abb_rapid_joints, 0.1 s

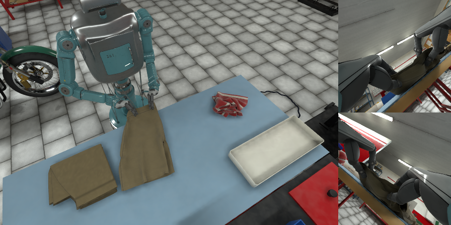R joints 14 28 -53 101 -102 -36 121, 491 -54 37, 84 33 -43, 40 17 90, 2, tips 15 34 125, 21 50 126, 4 51 125. L joints -2 4 -18 99 -31 16 32, 498 51 38, 80 -41 -43, -38 20 -90, 0, tips 15 -35 125, 21 -50 126, 5 -50 126. Torso joints 272. Base. Camera 1188 -180 956, -53 27 -81, 49 87 -2
T_ROB_R: MoveAbsJ [14.2,27.5,-53.3,100.7,-102.1,-36.1,121.4], vmax, fine, tool0;
T_ROB_R: g_MoveTo 1.5;
T_ROB_R: Set_thumb [15.3,34.0,125.2];
T_ROB_R: Set_index [20.9,50.2,125.6];
T_ROB_R: Set_middle [4.2,50.9,125.1];
T_ROB_L: MoveAbsJ [-2.0,3.9,-18.0,99.3,-31.1,16.2,31.9], vmax, fine, tool0;
T_ROB_L: g_MoveTo 0.1;
T_ROB_L: Set_thumb [14.9,-35.2,125.2];
T_ROB_L: Set_index [20.7,-50.3,125.6];
T_ROB_L: Set_middle [4.9,-50.3,125.9];
Set_torso [271.5];
Set_base [0.0,0.0,0.0];

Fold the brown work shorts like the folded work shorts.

T_ROB_R: MoveAbsJ [9.6,27.3,-47.3,110.3,-86.9,-29.9,103.4], vmax, fine, tool0;
T_ROB_R: g_MoveTo 0.0;
T_ROB_R: Set_thumb [19.1,67.2,110.5];
T_ROB_R: Set_index [18.8,28.9,115.4];
T_ROB_R: Set_middle [4.8,41.3,119.7];
T_ROB_L: MoveAbsJ [-1.8,9.1,-22.7,108.1,-30.9,4.4,35.3], vmax, fine, tool0;
T_ROB_L: g_MoveTo 0.0;
T_ROB_L: Set_thumb [18.3,-67.4,110.6];
T_ROB_L: Set_index [18.9,-28.3,115.0];
T_ROB_L: Set_middle [5.0,-39.6,120.2];
Set_base [0.1,-0.1,0.0];
